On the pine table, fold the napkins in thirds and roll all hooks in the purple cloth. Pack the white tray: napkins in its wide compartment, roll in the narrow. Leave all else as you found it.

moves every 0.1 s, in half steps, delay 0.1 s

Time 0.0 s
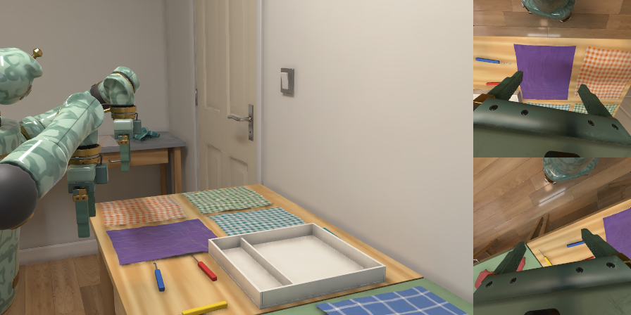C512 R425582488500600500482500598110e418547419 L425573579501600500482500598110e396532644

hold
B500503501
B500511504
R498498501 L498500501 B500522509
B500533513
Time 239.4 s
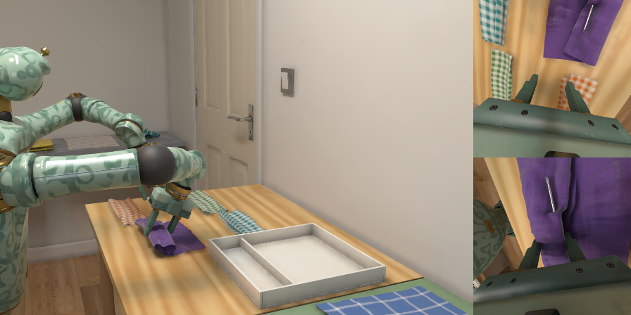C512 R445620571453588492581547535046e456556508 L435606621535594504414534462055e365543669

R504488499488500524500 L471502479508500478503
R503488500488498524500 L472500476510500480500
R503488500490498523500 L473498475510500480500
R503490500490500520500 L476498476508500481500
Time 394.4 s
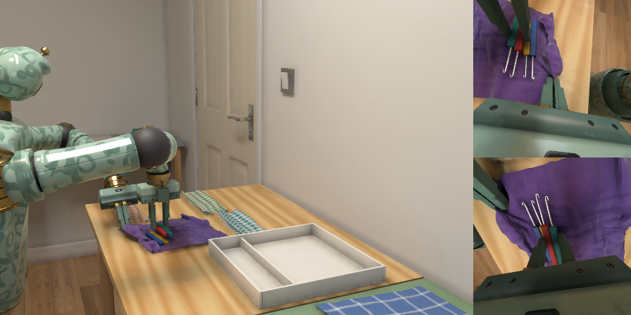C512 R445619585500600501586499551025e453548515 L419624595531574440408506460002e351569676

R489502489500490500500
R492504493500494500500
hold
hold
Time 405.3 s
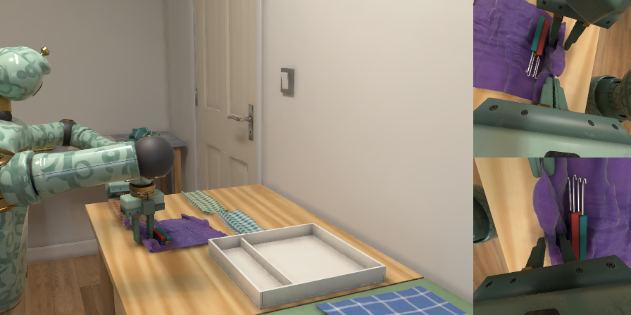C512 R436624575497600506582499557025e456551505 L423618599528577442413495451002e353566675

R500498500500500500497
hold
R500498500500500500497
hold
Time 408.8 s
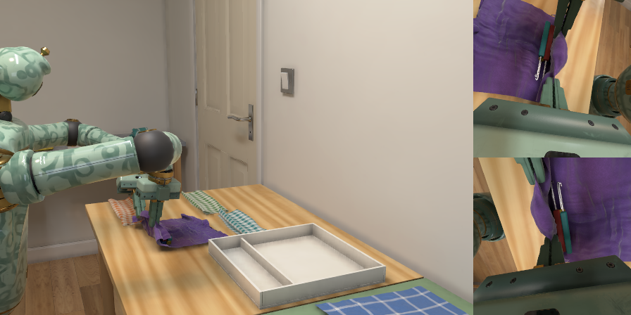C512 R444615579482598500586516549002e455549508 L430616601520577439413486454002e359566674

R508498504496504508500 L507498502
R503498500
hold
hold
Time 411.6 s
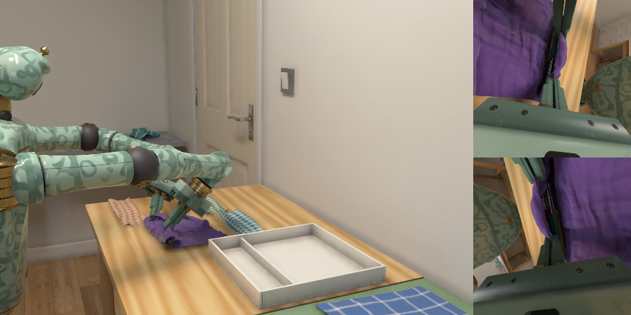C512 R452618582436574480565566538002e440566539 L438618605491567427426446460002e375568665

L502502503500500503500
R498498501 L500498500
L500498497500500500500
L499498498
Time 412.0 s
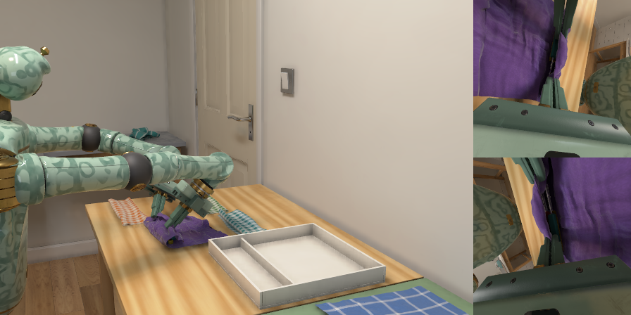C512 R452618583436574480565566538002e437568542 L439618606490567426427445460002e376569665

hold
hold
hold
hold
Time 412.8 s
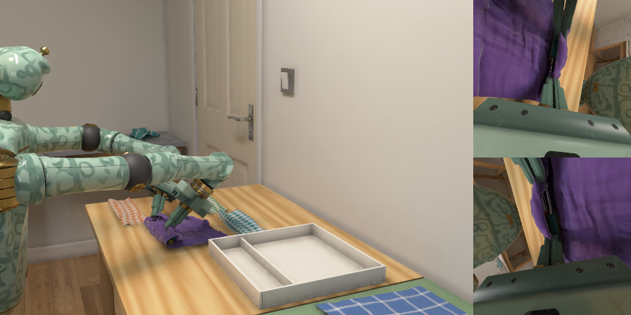C512 R452618583436574480564566538002e437568542 L439618606490567426426445460002e375569665

R499498498502500499510e519484482
R502500499502500496500e518480478
R502498499504500492508e524478476
R504494502504500489500
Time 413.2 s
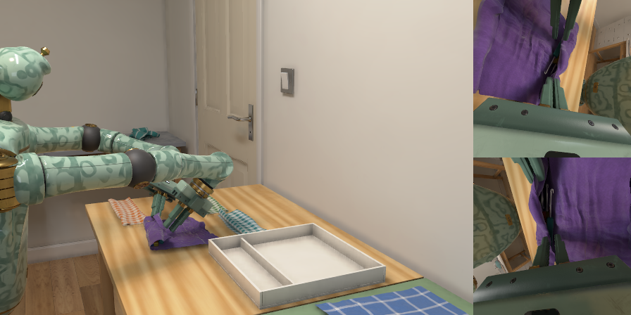C512 R452619582438576480566564539020e441565538 L439618606490567426426445460002e375569665

R511486507508500484508
R513482507510500480500
R514478505512500476507
R509476498514500469500
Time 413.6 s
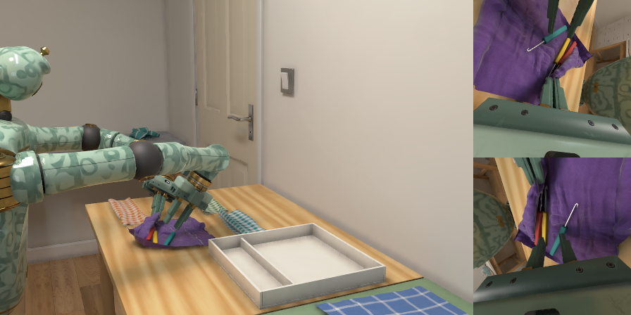C512 R455615584449585485574552543035e447557530 L439618606490567426426445460002e375569665

R502474493516500465505
R499474488516500465500
R495480486516500468500
R492490483514500472500
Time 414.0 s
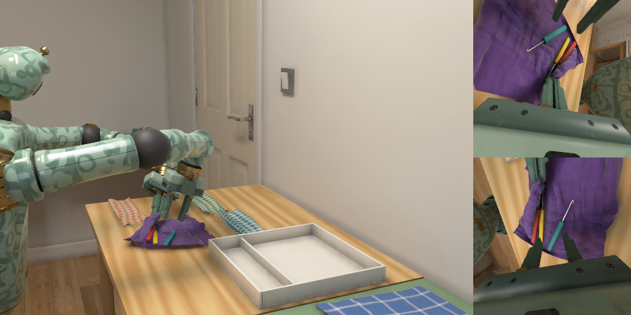C512 R455611582473596495584526547040e453548515 L439618606490567426426445460002e375569665

R489496483512500473500
R484500482510500477500
R481500482510500480503
R480502480509500483500
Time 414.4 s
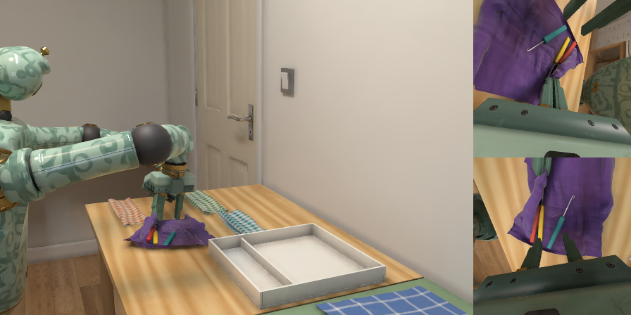C512 R452611578490599503587507548043e455545506 L439618606490567426426445460002e375569665

R478504482506500485500
R485504487504500492500
hold
hold
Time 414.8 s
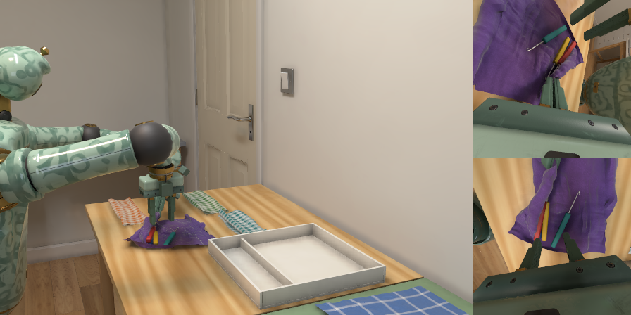C512 R449611576497600507588499548043e456544501 L439618606490567426426445460002e375569665

hold
R478500494498504501496
R457500487497510500500e499492498
R451498485497512500500e498486497
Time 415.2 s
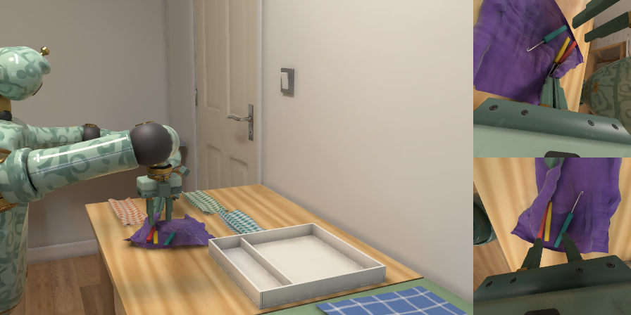C512 R445612574497600506589500545039e455543501 L439618606490567426426445460002e375569665

R451498485498512501497
R452498487498512501500
R453502488497512500500
R453506488496512498500
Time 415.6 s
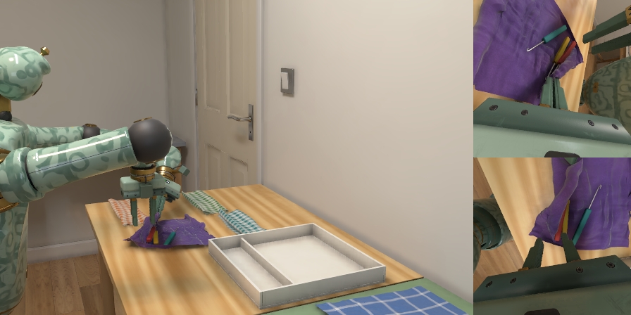C512 R435612572498600505593500537036e455542502 L439618606490567426426445460002e375569665

R453512488493514498500
R457520490493514498500
R465526494494514499500
R478528497497510500500
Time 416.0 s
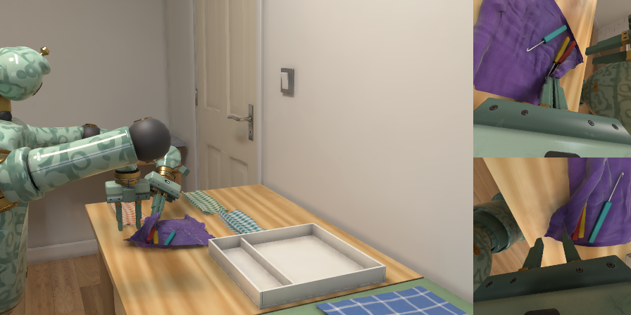C512 R427616570500600500596500527036e455543506 L439618606490567426426445460002e375569665

R488528497499506498500
R493528498500504500500
R497526500500504500500
R500516500
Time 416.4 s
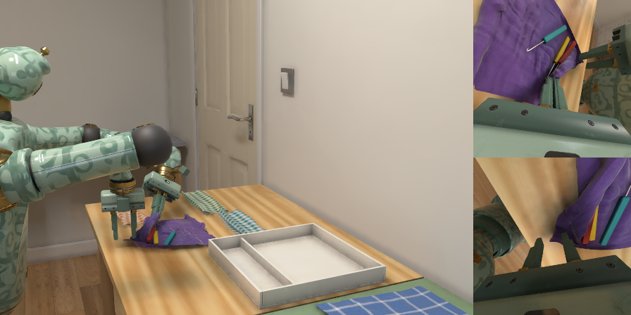C512 R425622570500600500597500523036e455547508 L439618606490567426426445460002e375569665

hold
hold
hold
R497502500
R497506500
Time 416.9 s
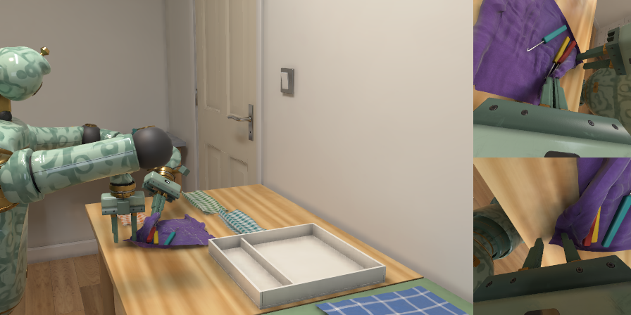C512 R425623570500600500597500523036e455547508 L439618606490567426426445460002e375569665

R499510498
R500510500
R500508500
hold
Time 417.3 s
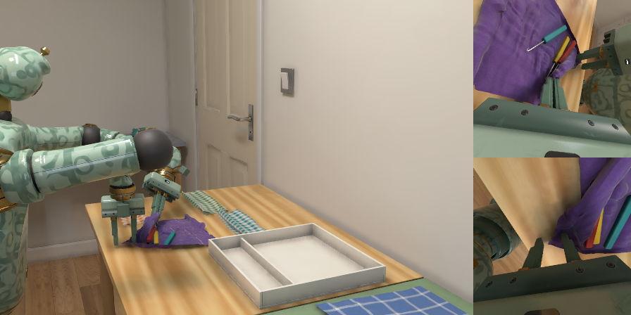C512 R425625570500600500597500523036e455549509 L439618606490567426426445460002e375569665

hold
hold
R500500500500500500497
R503500500
R503500500500500500497
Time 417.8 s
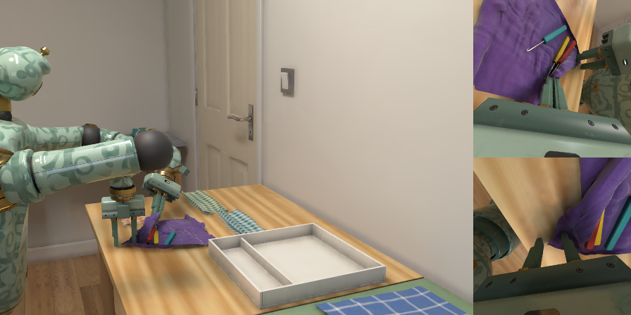C512 R425626570500600500597500523033e455549509 L439618606490567426426445460002e375569665

R503498500
R503498500500500500497
R503498500
R503500500500500500497
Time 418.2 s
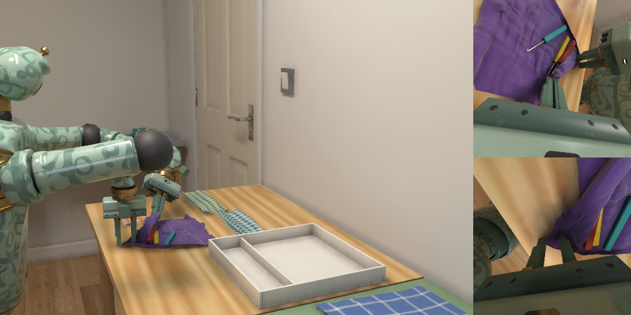C512 R426625570500600500597500523027e455549508 L439618606490567426426445460002e375569665

R503500500
R503500500500500500497
R503498500
R502498499500500500497
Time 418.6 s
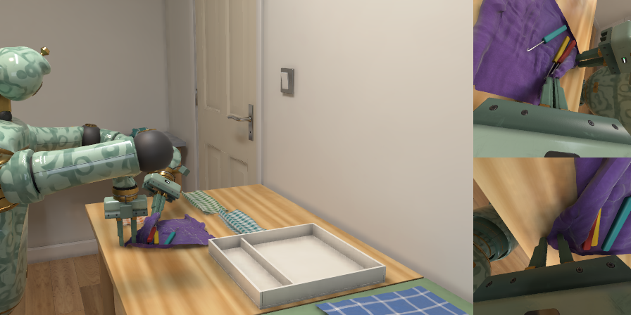C512 R427626570500600500597500523021e455549508 L439618606490567426426445460002e375569665

hold
R497500500500500500497
R498500501
R500500500500500500497
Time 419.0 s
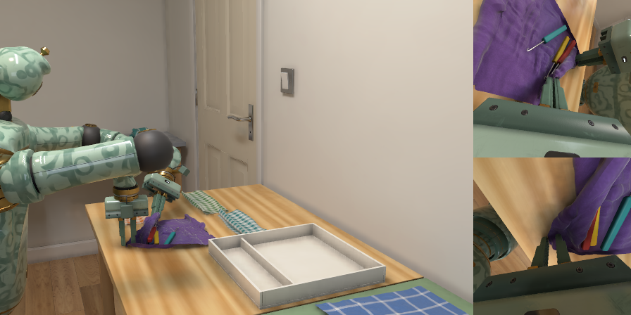C512 R427626570500600499597500523015e455549508 L439618606490567426426445460002e375569665

hold
R499498498500500500497
hold
R497498500500500500497
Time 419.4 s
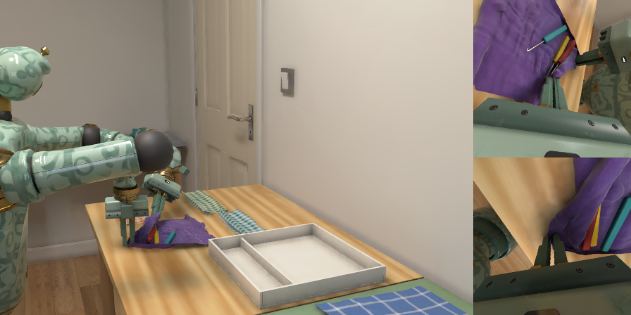C512 R427626570500600499597500523009e455549508 L439618606490567426426445460002e375569665

hold
R500500500500500500497
hold
hold
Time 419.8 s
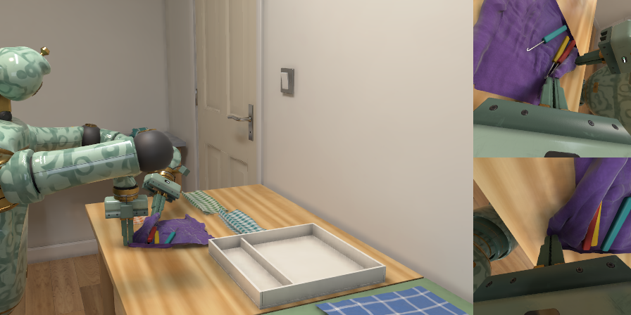C512 R427626570500600499597500523002e455549508 L439618606490567426426445460002e375569665

R499498498502500499507
hold
R499500498500500500500
hold
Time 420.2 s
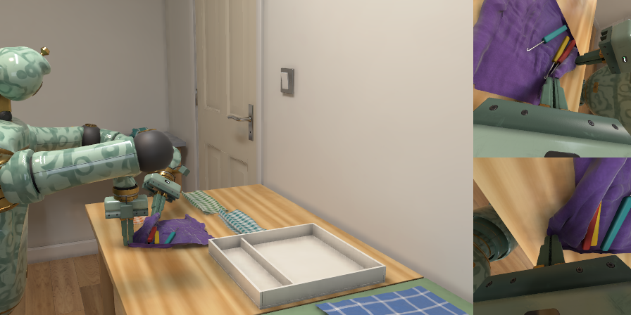C512 R427625570500600500597500523002e455549508 L439618606490567426426445460002e375569665

R501494494501498502500 L493494498502500493500
R501490489503494500500 L487490493507500487500
R502488486504492502500 L483486491509502483500
R502490483504492502500 L481488492509502483500
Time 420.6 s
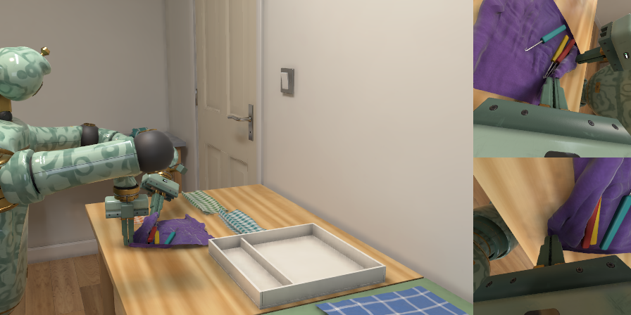C512 R427624569499600501597500526002e456548505 L437617605495570428423451458002e372567667

R502492483504492502500 L481492492511502484500
R502494483506492501500 L479494489512502486500
R502494483507490502500 L476498488513504485500
R502496480507490502500 L474500490515506483500
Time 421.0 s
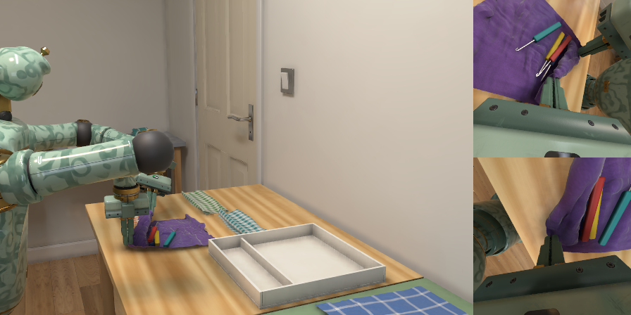C512 R428623565498600505595500532002e457548499 L433616603502576435417464456002e367565670

R504496479507490502500 L473502488521508484500
R504498479507488502500 L473502488523508484500
R502498480507488502500 L475504487525508486500
R502498483508490501500 L476506488524508489500
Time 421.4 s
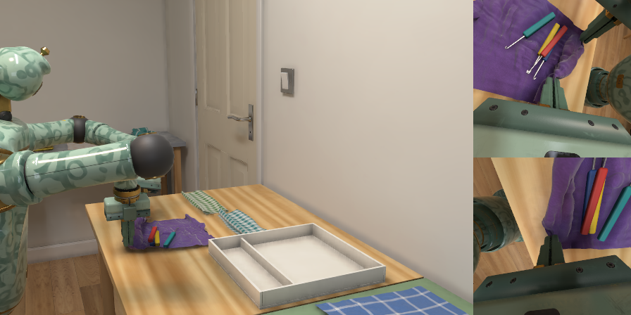C512 R429623561495599510592500540002e457549491 L427617600508584446412481457002e365561671

R503498485508492501500 L477506490522508493500
R502500483506492501500 L481506492521506494500
R502502486504492502500 L482508493522504496500e517474489
R502502486504494502500 L482508493523504497500e520472490
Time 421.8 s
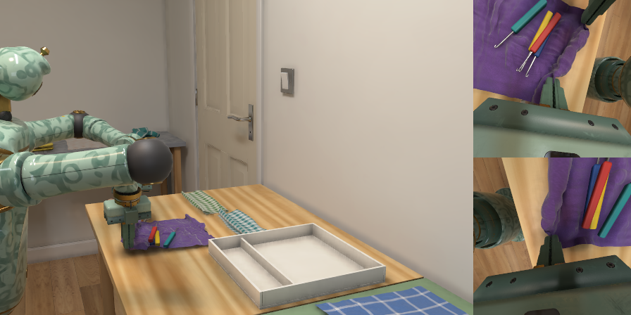C512 R429623558494599515589499546002e457550485 L423618599511591460409493459002e367556670

R503502488504494502500 L484510492522504498500e525476486
R501502489503496500500 L488512494520504500500
R501500494503498500500 L492506496513502500500
hold
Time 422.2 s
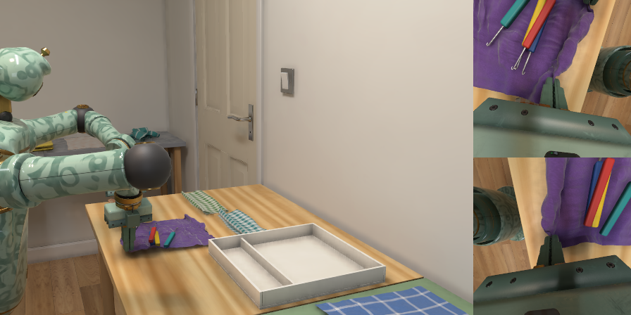C512 R430623555492598517587498549002e457551481 L420621597511596474408500461002e372552667

hold
hold
R496498495 L493500498501500502500
R494498492500502500500 L484500495504500502500
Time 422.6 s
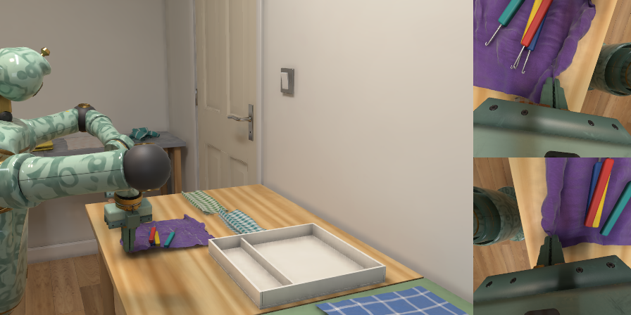C512 R430623555492598517587498549002e457551480 L420621597511596475408500461002e372552667

R494500492501504502500 L482500493504500502500
R495500494 L485498494504500502500
R495498494501502502500 L486500495504500502500
R496498495 L486500495504500502500
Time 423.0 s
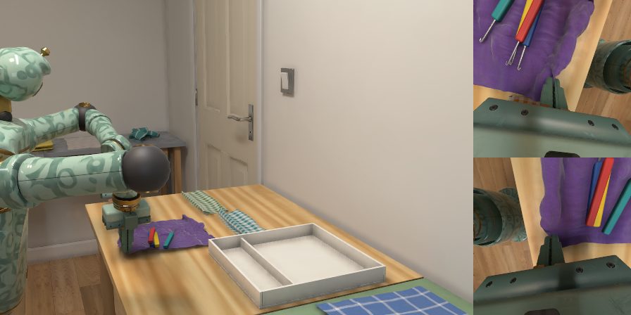C512 R429623554491598518588499547002e457551478 L417621596510597478408500461002e373551666

R496500495501504502500 L489500496504500502500
L493502498505500504500
R498502497501504502500 L493504498505500504500
R498502497 L493506498506500501500
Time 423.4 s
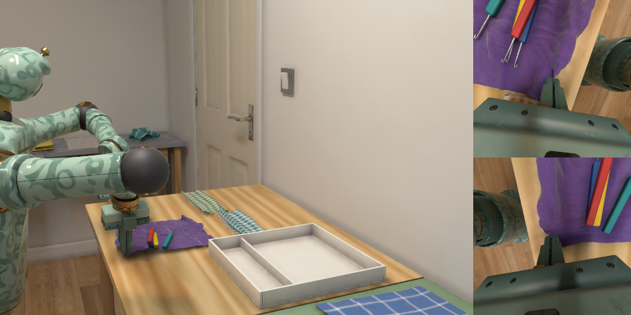C512 R429623553491598519590499545002e457552477 L415622595508598482408500460002e374550665

R498502497500502500500 L494506499506500501500
R498502497500504500500 L497506500
hold
hold
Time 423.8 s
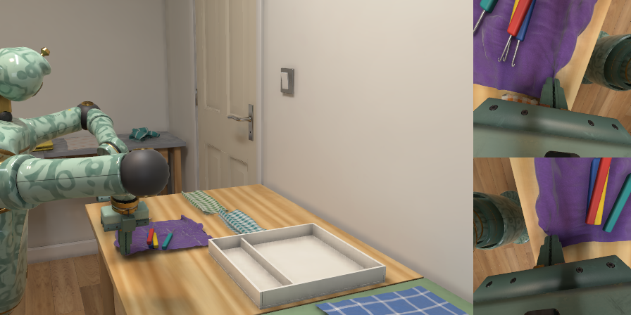C512 R428624553491598520590500543002e457553476 L414623595507598484408500460002e376550664

R499500498
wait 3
R498502501497500500500 L499500498492500496500
R498504504495500496500 L499500498484500492500
R498502504494500495500 L498500501478500492500
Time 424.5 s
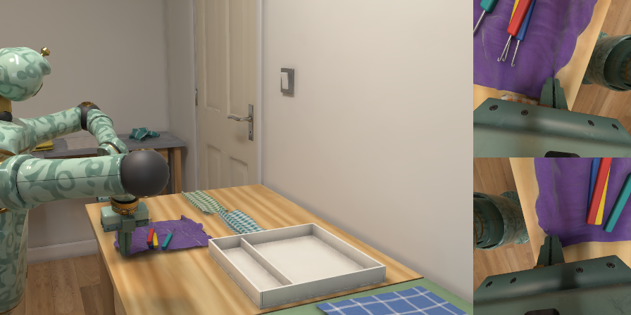C512 R428625553491598519590500543002e457553478 L414623595509598480408500460002e373552667

R500500503495500496510 L500498500478500492500
R500500500497500500509 L499498498480500490500
R500500500500500500510 L499498498480500490500
L499498498478500492500
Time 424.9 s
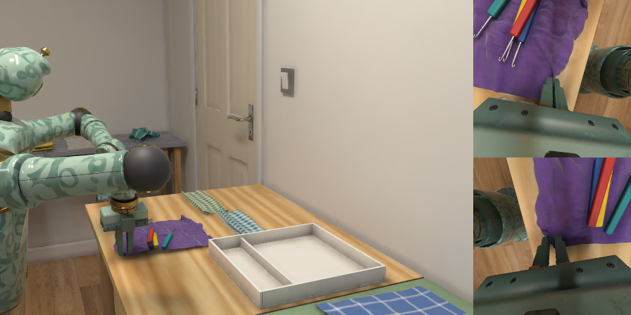C512 R428625553493599516590500543014e457552480 L414623595515593466408500461002e364558672

L500500500478500492500
L500500500480500490500
L500498500481500492500
L499498498481500492500
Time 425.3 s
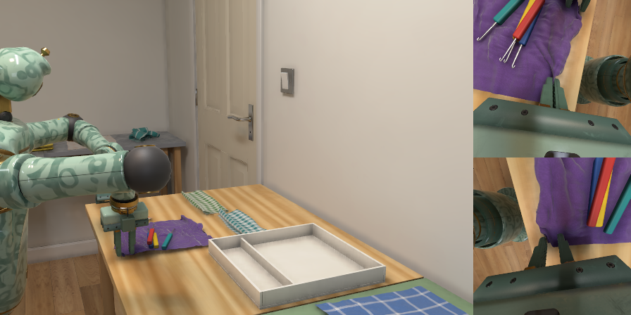C512 R428625553493598516590499543022e457552480 L414623595521585452408500461002e356563675

L500498500483500491500
hold
L497498500496498498500
L499500498
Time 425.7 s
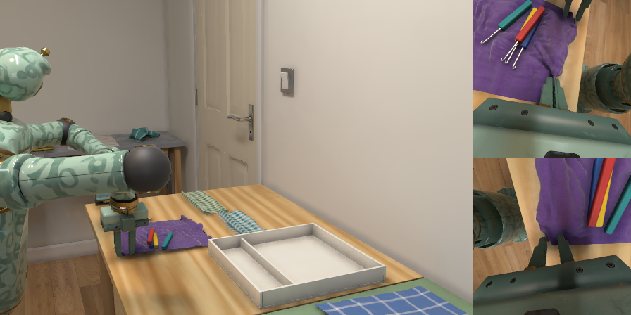C512 R428625553493598516590499543022e457552480 L414623595525579444408501461002e351565676

hold
hold
hold
R500488500500500500503
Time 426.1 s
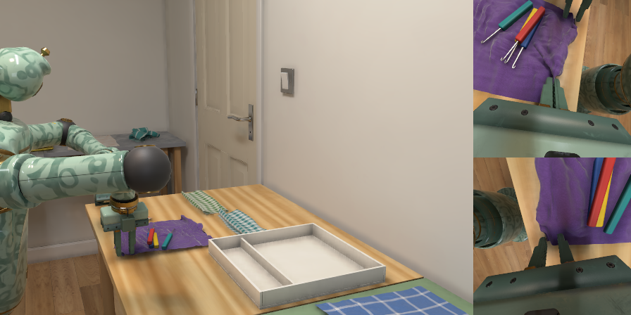C512 R428625553493598516590499543022e457552480 L414623595525579444408500460002e351566676

R500478500500500500504
R503474500
R505474504
R511476511497504500500
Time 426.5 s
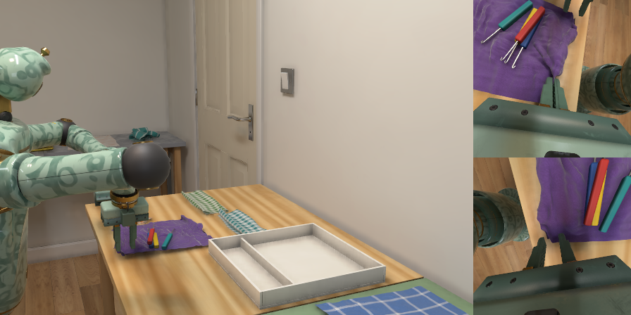C512 R429620554493598516590499543026e457549479 L414623595525579444408500460002e351566676

R516478521494510499500
R522478531492516499500
R525480542489520499500
R524484544488522497500
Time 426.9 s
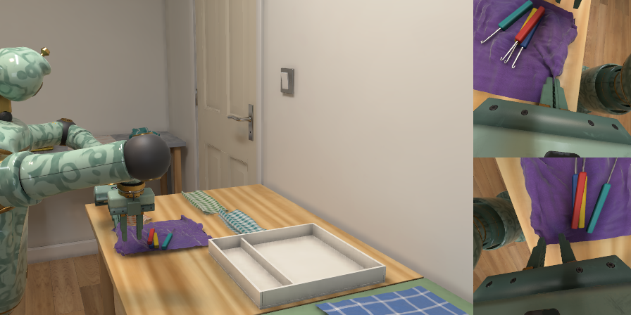C512 R434616560495599511595501533026e457546487 L414623595525579444408500460002e351566676

R523488543489522496500
R521494540490518497500
R517500535493514498500
R513504533495512496500
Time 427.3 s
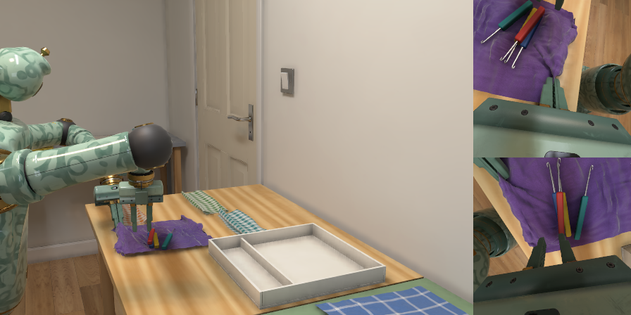C512 R438614569497600504598502519026e456544498 L414623595525579444408500460002e351566676

R510506533495512496500
R509510531495510496500
R506512528496508498500
R503508518
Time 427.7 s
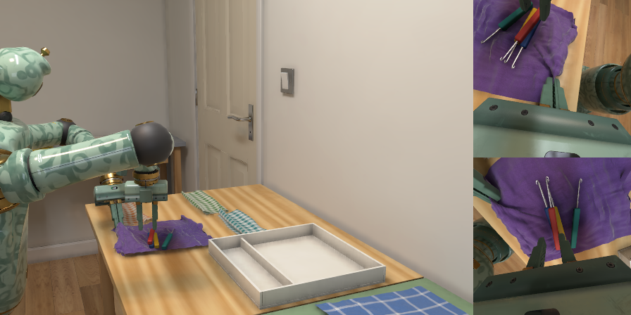C512 R440616575499600500599501512026e455545507 L414623595525579444408500460002e351566676

hold
hold
hold
R501500502
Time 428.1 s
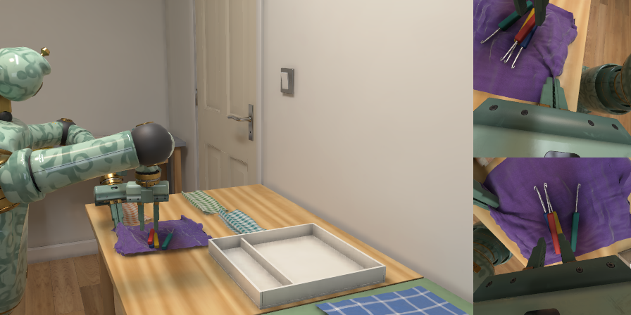C512 R440617576500600500599500511026e455545508 L414623595525579444408500460002e351566676

R504502505
R505504506500502500500
R508504507
R506506505
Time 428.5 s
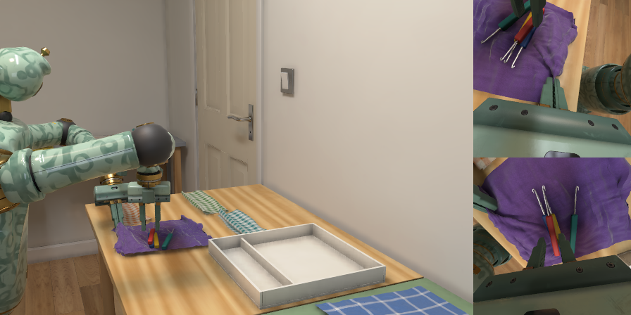C512 R442618577499600500599501511026e455546509 L414623595525579444408500460002e351566676

R504506505
R501508502
R500508500499500498497
R499510498
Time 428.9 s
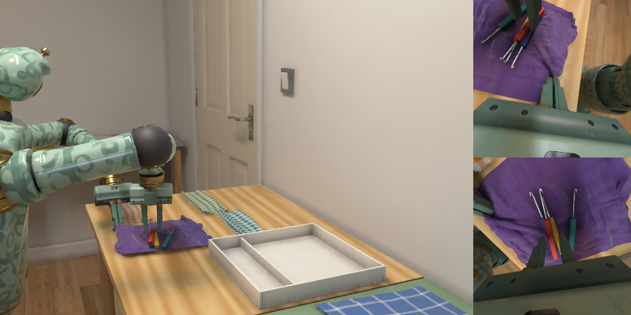C512 R442620578500600500599500510023e454547510 L414623595525579444408500460002e351566676

R497510500500500500500
R497510500
R499508498
R500504500
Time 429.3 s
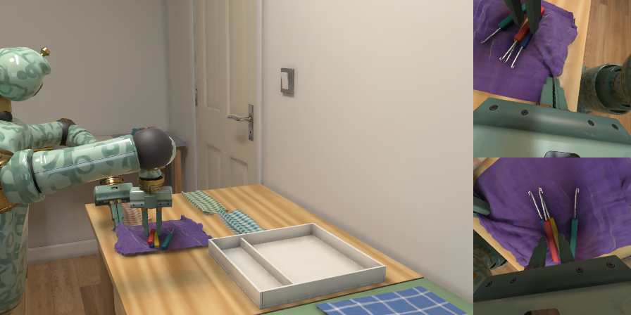C512 R442622578500600500599500511023e455548510 L414623595525579444408500460002e351566676

hold
hold
R499500498500500500497
hold
hold
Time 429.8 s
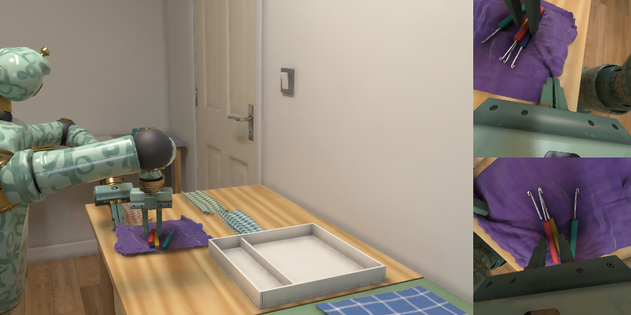C512 R442622578500600500599500511020e455549510 L414623595525579444408500460002e351566676

R499498498500500500497
hold
R498498501500500500497
hold
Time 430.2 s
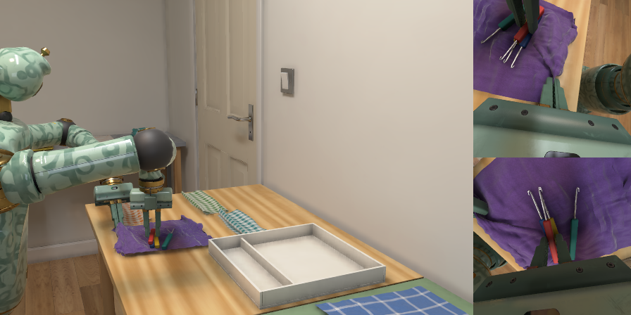C512 R442622578500600500599500511014e455549510 L414623595525579444408500460002e351566676

R500498500500500500497
R499498498
R499498498502500499497
hold
